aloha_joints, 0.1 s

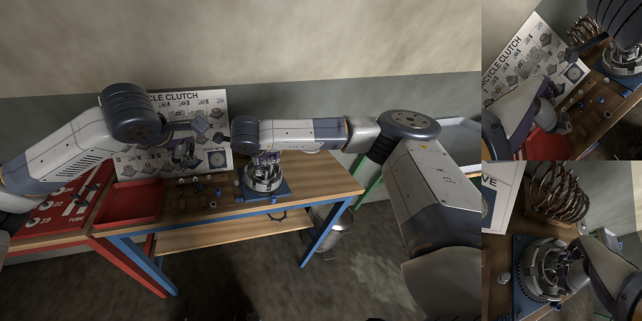R joints 95 32 -95 108 -118 110 -76, 533 -169 898, -13 -17 -98, 80 -61 0, 10, tips 18 29 107, 18 63 108, 6 44 64, -10 42 58, -22 41 52. L joints 81 33 -60 119 60 -99 59, 505 68 992, 0 -1 -100, -97 26 0, 24, tips 16 -19 107, 16 -74 108, 6 -43 74, -10 -41 66, -22 -39 60. Torso joints 586. Base. Camera 133 -15 1306, 75 -13 -65, -18 -98 0
[1.409, 0.579, -1.050, 2.074, 1.054, -1.719, 1.036, 0.26, 0.016, -0.019, 0.107, 0.016, -0.074, 0.108, 0.006, -0.043, 0.074, -0.010, -0.041, 0.066, -0.022, -0.039, 0.060, 1.658, 0.561, -1.659, 1.885, -2.059, 1.917, -1.324, 0.11, 0.018, 0.029, 0.107, 0.018, 0.063, 0.108, 0.006, 0.044, 0.064, -0.010, 0.042, 0.058, -0.022, 0.041, 0.052, 0.586, 0.000, 0.000, 0.000]

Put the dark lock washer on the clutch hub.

[1.406, 0.579, -1.051, 2.075, 1.051, -1.717, 1.036, 0.25, 0.016, -0.019, 0.107, 0.016, -0.075, 0.108, 0.006, -0.043, 0.074, -0.010, -0.041, 0.066, -0.022, -0.039, 0.060, 1.678, 0.559, -1.695, 1.885, -2.045, 1.891, -1.308, 0.00, 0.017, 0.031, 0.105, 0.019, 0.059, 0.106, 0.006, 0.044, 0.065, -0.010, 0.041, 0.059, -0.021, 0.041, 0.052, 0.588, 0.000, 0.000, 0.000]
